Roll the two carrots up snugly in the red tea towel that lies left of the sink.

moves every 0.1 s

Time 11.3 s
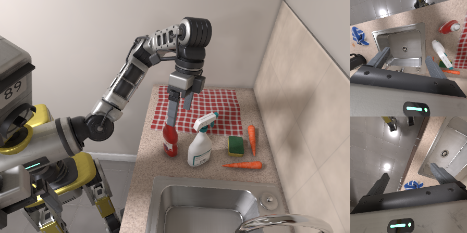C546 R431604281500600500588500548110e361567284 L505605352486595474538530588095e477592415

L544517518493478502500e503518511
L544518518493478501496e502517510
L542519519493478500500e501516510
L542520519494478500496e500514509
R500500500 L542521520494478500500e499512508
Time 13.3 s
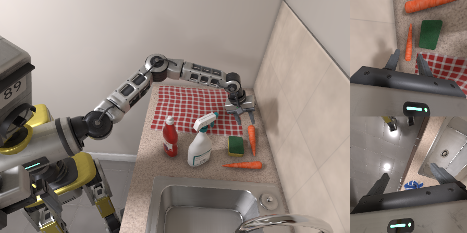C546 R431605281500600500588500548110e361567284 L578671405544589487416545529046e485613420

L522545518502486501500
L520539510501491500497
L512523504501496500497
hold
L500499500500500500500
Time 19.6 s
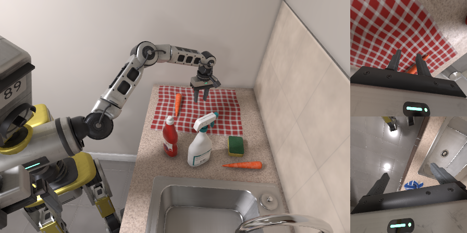C546 R431605281500600500588500548110e361567284 L534676446494599491409491460039e472600424

L540492459497478500500
L538494457497478499500
L535495455498478498503
L533496454500478497500
L531498452501478497500
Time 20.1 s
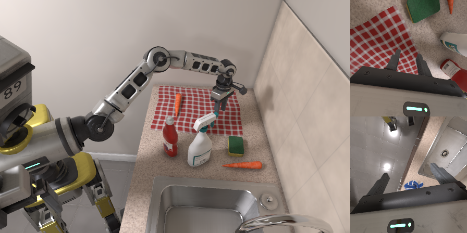C546 R431605281500600500588500548110e361567284 L554673421502599488433492426042e484599414

L528500451502478497500
L526501450502479497500
L523501450503479497500
L521503450505479498500
L520505449505479499500
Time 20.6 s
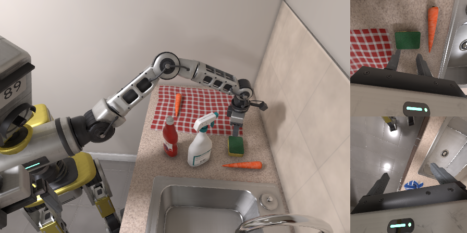C546 R431604281500600500588500548110e361567285 L567674393509600497468500405042e493596400

L520509449505479499500
L519514452505480499500
L518519456505482499500
L515527466503486500500
L511533479502490500500
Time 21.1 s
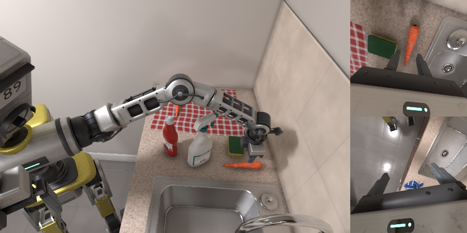C546 R431605281500600500588500548110e361567285 L576685370508599509499509400042e504603379

L507523491
L503508497500498499500
hold
hold
hold
hold
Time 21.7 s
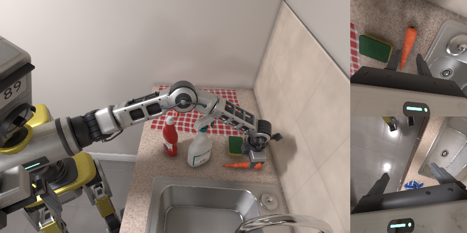C546 R431605281500600500588500548110e361567284 L577690369509599510503510401042e507608375

L500512503505503499497
L500524506509505499500
L501530506508504499500
L502529506505502499500
L501518505502501499500
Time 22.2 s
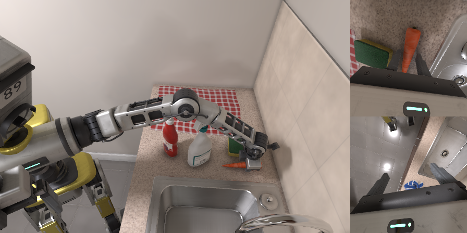C546 R431605281500600500588500548110e361567284 L578701372511597520498521402039e509614371

L501506502
L501502501500500500461
hold
hold
hold
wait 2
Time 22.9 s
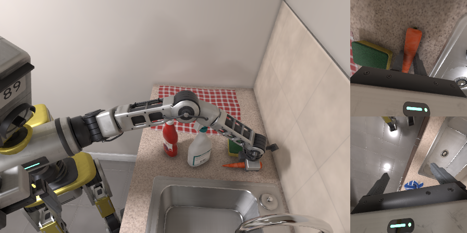C546 R431605281500600500588500548110e361567284 L578702372512597520497521402026e509614371

L498484497499503500500
L497467494498506500500
L497462493497512500500
L498468496495518500500
L500478498494521500500
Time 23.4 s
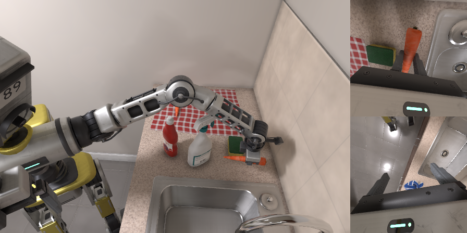C546 R431605281500600500588500548110e361567284 L577687369516598511476515404026e505604377

L501486500494521501500
L501492501495520502500
L501495502495520502500
L501497502495518502500
L501498502496515501500
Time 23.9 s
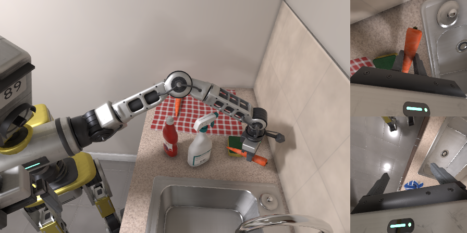C546 R431605281500600500588500548110e361567284 L577683370514599495442504419026e503606388

L501499501498509501500
hold
L500500500500500500500
hold
hold
B500500501
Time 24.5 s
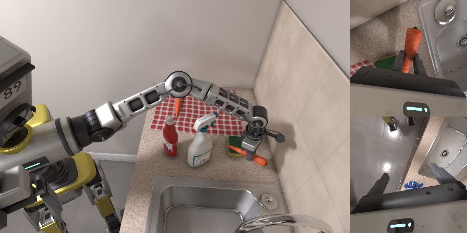C546 R431605281500600500588500548110e361567284 L577683370513599494438503422026e503607389

L500500499 B500500510
B501500526
L500500502 B501500543
R501500501 B501500555
B501500562
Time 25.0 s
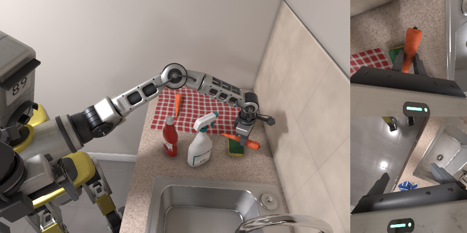C546 R439605287500600500581500558110e369567282 L574683393514599495448503415026e498607403

L499500501 B502500563
R500500500 B502500557
B501500546
L500500499 B500500531
B500500514
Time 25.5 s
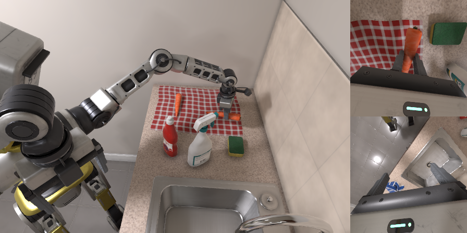C546 R451605299500600500568500573110e383567281 L562683430515599498465503406026e486607425

R499500498 L501499498
hold
hold
R500500501
L500500500
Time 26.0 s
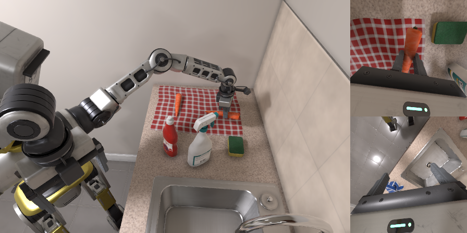C546 R451604299500600500568500573110e383567280 L562683430514599498466503406026e486607425

hold
hold
L489500505499507501500
L477500510497514502500
L468499514496518503500
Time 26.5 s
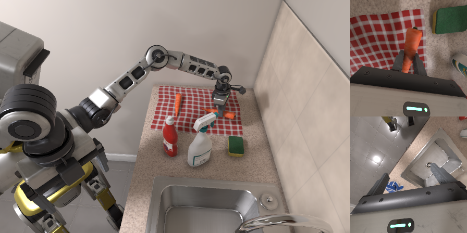C546 R451605299500600500568500573110e384567280 L555683433512599493453500412026e482606428

L464499516497521504500
L462499517497522505500
L462498517497522505500
L461498517498522504500
L460498517499522503500
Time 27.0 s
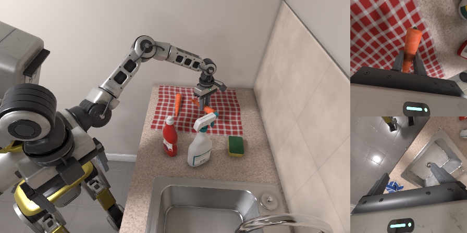C546 R451605299500600500568500573110e384567280 L534683442500599486421491439026e470601437

L460497518500522502500
L459496519500522502500
L458496519500522501500
L457496519500522500500
L457500519500523500500
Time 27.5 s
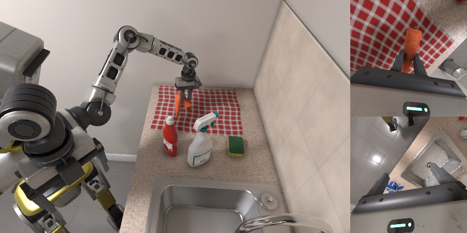C546 R451605299500600500568500573110e384567280 L511681452493599487403491477026e454594441

L457506519500522500500
L461519517499520499500
L468530514499517499500
L479532509500511500500
L489528504501506500500
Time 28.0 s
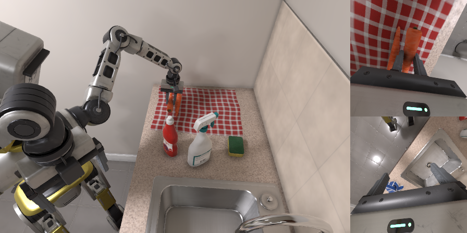C546 R451605299500600500568500573110e384567280 L494694460491599489401492507026e443597446

L496526502
L498523501500501500500
L499514500
L500504500500500500510
L500500500500500500509
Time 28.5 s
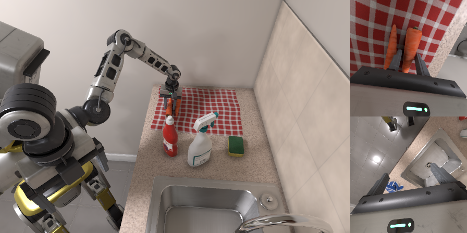C546 R451605299500600500568500573110e384567280 L493702460491599489401492509036e446601448

hold
hold
hold
hold
L502481501
L503463504501500502500
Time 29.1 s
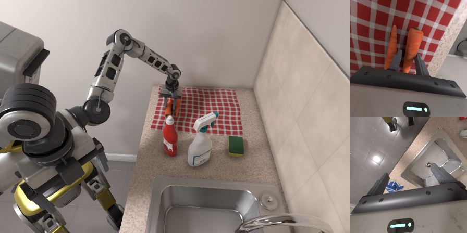C546 R451605299500600500568500573110e384567280 L493699460491599489401492509035e445599447

L504464513504501506500
L502475520507502508497
L482489517506501500500
L461501509504500491500
L458515503502500488500
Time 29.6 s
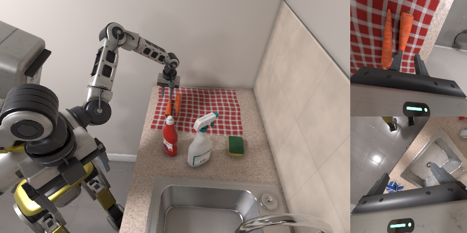C546 R452605299500600500568500573110e384567280 L486688467490599498401490509032e438592444

L468528500501500490500
L483530500501499495500
L492524500501499498500
L497520500
L499517500
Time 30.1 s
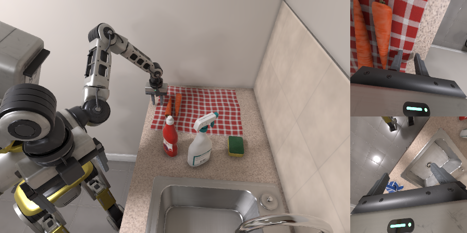C546 R451605299500600500568500573110e384567280 L476701467500600500400500508032e431595447

L500510500
L500503500500500500489
L502502500
L505502499500500500483
L507502499
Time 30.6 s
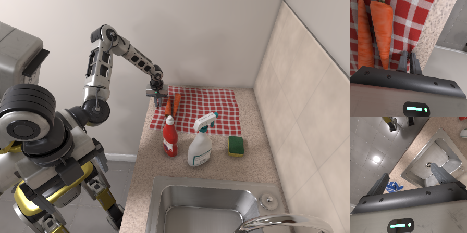C546 R451605299500600500568500573110e384567280 L477704467501600500400501508009e432596447

L507502499500500501495
L507502499500500501495
L506502500
hold
hold
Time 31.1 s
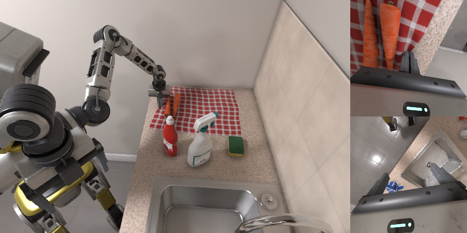C546 R451605299500600500568500573110e384567280 L480704467500600500400500508003e435596447

L501502499
hold
L502500499
L506488499
L510475499
L516469499
L522472498
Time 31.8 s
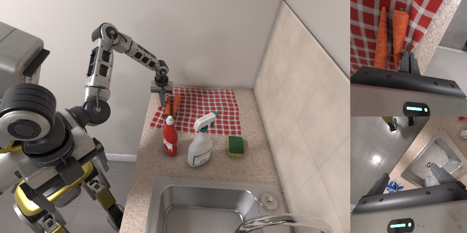C546 R451605299500600500568500573110e384567280 L485695467500600500400500508003e434593445

L529480498
L533489497
L535496497
L536501497
L536506497
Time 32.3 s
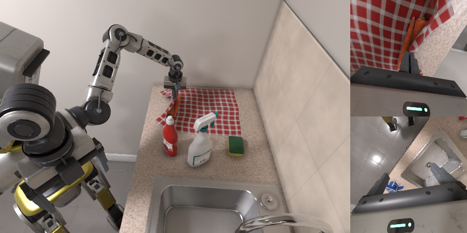C546 R451605299500600500568500573110e384567280 L502689465499600500400499508003e445596445

L535510497
L533513497
L529514497
L517510498
L505504500500500499524
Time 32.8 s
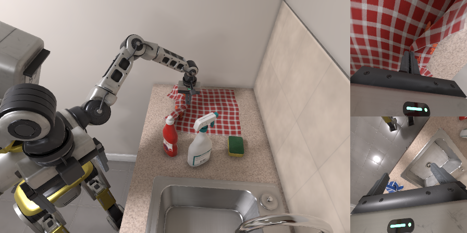C546 R451605299500600500568500573110e384567280 L518695464499600500400499508003e459605445

hold
hold
hold
hold
hold
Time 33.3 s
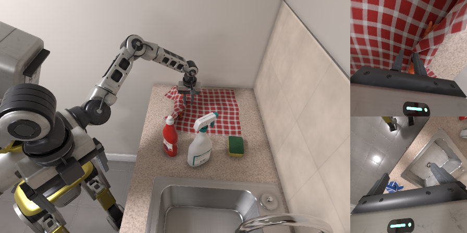C546 R451605299500600500568500573110e384567280 L518695464500600500400500508027e458605445

L504485499499497495500
L509471497499493490503
L512474495499490486500
L515484495499487483509
L517491496499487481500
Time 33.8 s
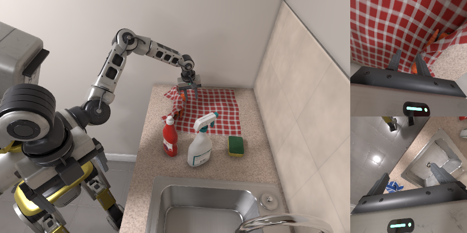C546 R451605299500600500568500573110e384567280 L523685462521598500402521493039e450598445

L516495496501487480509
L515497497502487481500
L515497497503487482508
L513498498504489483500
L511499498504491485500
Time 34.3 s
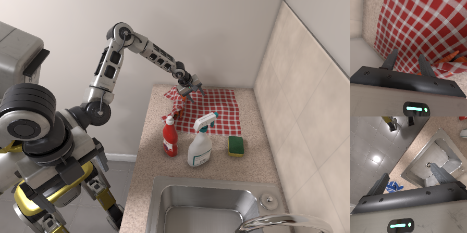C546 R451605299500600500568500573110e384567280 L532684460552585513420553474056e450590440

L510499497503492486509
L510498497504492486500e543484460
L509497499506492485500e542492461
L506497501508493484512
L503496501509494482500
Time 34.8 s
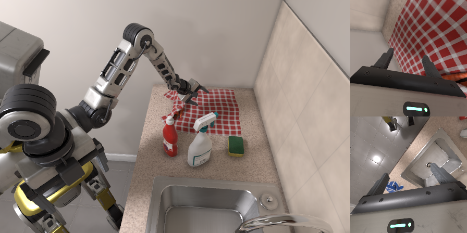C546 R451605299500600500568500573110e384567280 L536682459570565529442576469077e471583421

L498492503510496480516
L491489504511501480500
L483487506511507481515
L476485506509512483500
L470485506507516485500
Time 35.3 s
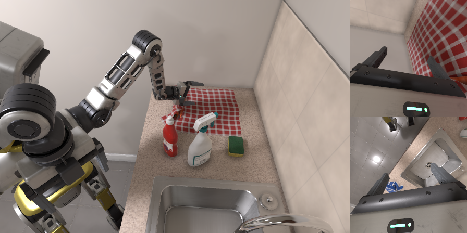C546 R451605299500600500568500573110e384567280 L529677462589531533471595488108e476590423

L467486506505519487500
L469493505503519489500
L472502504501516490500
L480506503501511493500
L492503501501505496500
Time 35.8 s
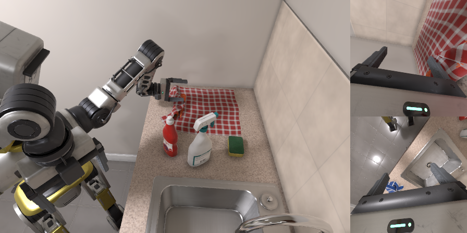C546 R451605299500600500568500573110e384567280 L513675465599512506488599499108e477605433

L499500500
L500500500500500500500
hold
hold
L498514500
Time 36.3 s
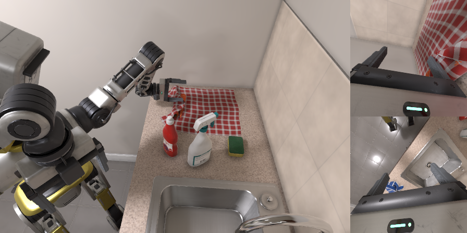C546 R451605299500600500568500573110e384567280 L513675465599510504490599500108e477606433

L498526500500501500500
L514520499
L533507498
L541505496500499501504
L543506497
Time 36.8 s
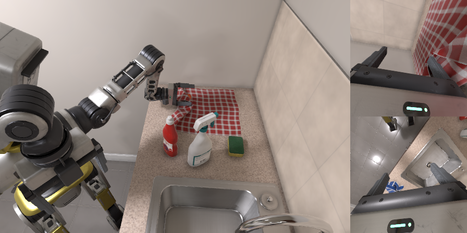C546 R451605298500600500568500573110e384567280 L526681463600509504491600500108e478610435

L543507498
L540505498499500502500
L522494498
L501483500
L479480502500499500500
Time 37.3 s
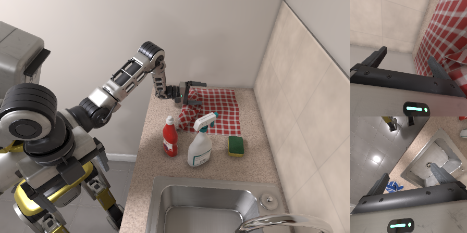C546 R451605299500600500568500573110e384567280 L537677463599510504490599499110e477606433

L463487503500498500500
L457496504500498500500
L459503504500498500500
L475504502
L492501501
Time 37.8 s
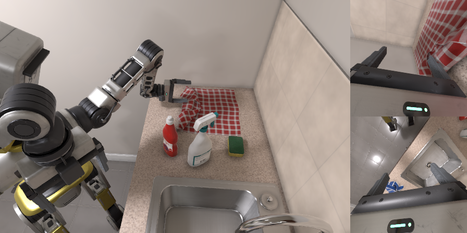C546 R451604299500600500568500573110e384567280 L518676464599511507489599499110e476604433

hold
hold
hold
L503514499
L508525498
L523519497500499500500
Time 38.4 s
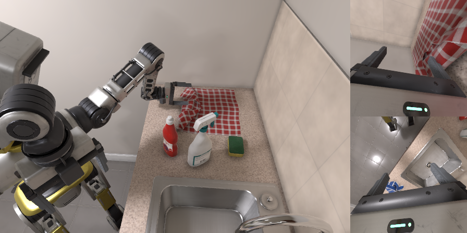C546 R451605299500600500568500573110e384567280 L520681464599511507489599499109e477609434

L537506496
L543506495
L546506496
L545507495
L544508495499500501500
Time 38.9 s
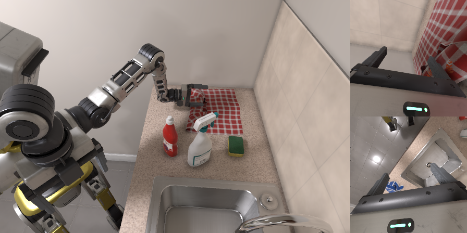C546 R451605299500600500568500573110e384567280 L542681462599509508491600500108e477609434

L545508495
L542506496
L524496498
L503485499
L479481501499499500500
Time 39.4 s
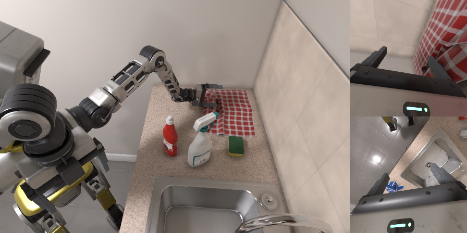C546 R451605299500600500568500573110e384567280 L558678460599511508490599499110e477608434

L460486503500497500500
L453495504500496500500
L457504505500497500500
L475517503
L497525500
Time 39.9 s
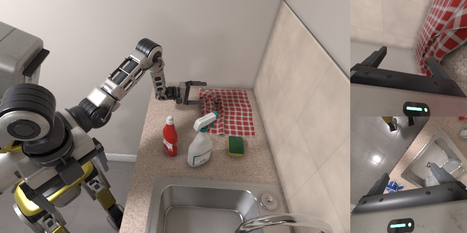C546 R451604299500600500568500573110e384567280 L537678462599511513489599499110e476604433

L520518498
L537507497
L543501496
L544501496
L544501496
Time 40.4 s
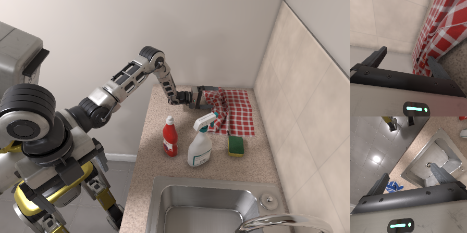C546 R451605299500600500568500573110e384567280 L555683461599510512490599499110e478611435

L543500496
L543500496
L540499497
L523488498
L501478499
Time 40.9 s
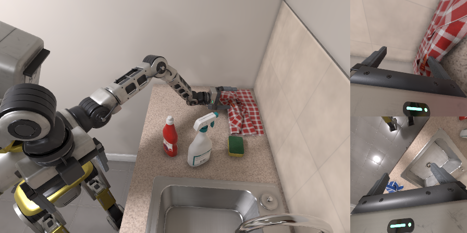C546 R451605299500600500568500573110e384567280 L576681459599511513489599498110e480618436

L477478502500498499500e490471499
L459487504500497500500
L453497505500497500500
L456503505500497500500
L473504503500498500500
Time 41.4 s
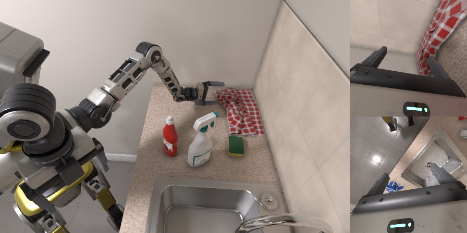C546 R451605299500600500568500573110e384567280 L557675461598511517489599498110e475605435

hold
hold
L500500500
L500500500500500501500
L503503500499500507500
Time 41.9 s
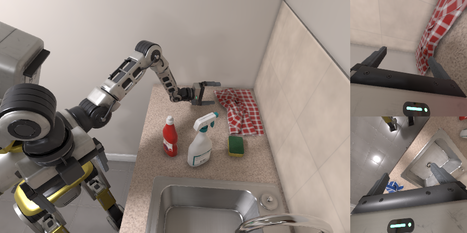C546 R451605299500600500568500573110e384567280 L554675461598511518489599498110e475604434

L506505499499501514500
L507506499499502519500
L508507499498502522500
L508507499498501524500
L507507499500501523500
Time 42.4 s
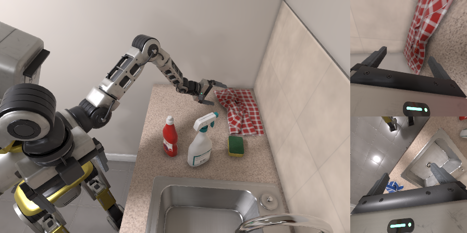C546 R451605299500600500568500573110e384567280 L559679460588546515455589496110e473596430

L505505499501501517500
L503503500501500511500
L502503500500500509500
L502502500501500508500
L502502500501500508500
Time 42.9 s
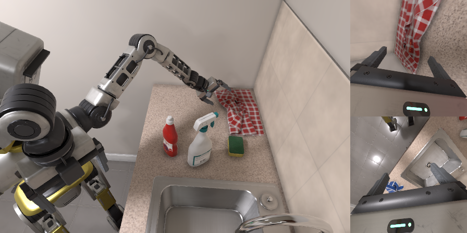C546 R451605299500600500568500573110e384567280 L561681460575565515435576497110e470596433

L503502500502501510500
L505504500503501515500
L506506497504501521500
L508505495506501522500
L507505495508501522494
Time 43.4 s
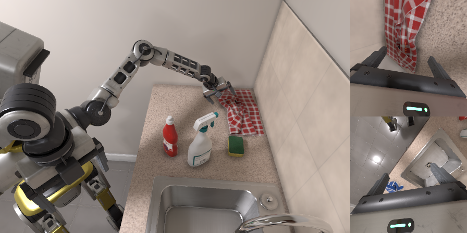C546 R451605299500600500568500573110e384567280 L564683459552583519415553503110e469610441

L508505495511501521500
L509505493513500518490e528535487
L509505491514498512500
L510504490515497507500
L511506493516497504492
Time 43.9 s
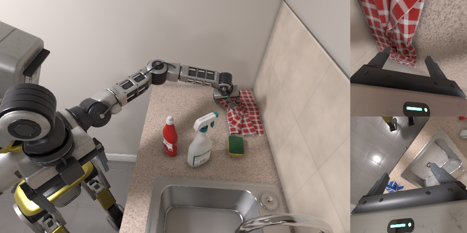C546 R451605299500600500568500573110e384567280 L569685455526588540403524511094e483629434

L513513499515497503500
L513515500512498502500
hold
L503499499503500499500
hold
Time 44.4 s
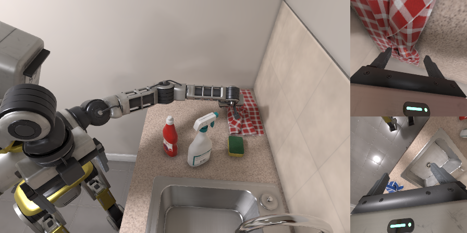C546 R451604299500600500568500573110e384567280 L573690454521580556402518511086e489645425

hold
L505511505
L509521510
L510525509
L509521507
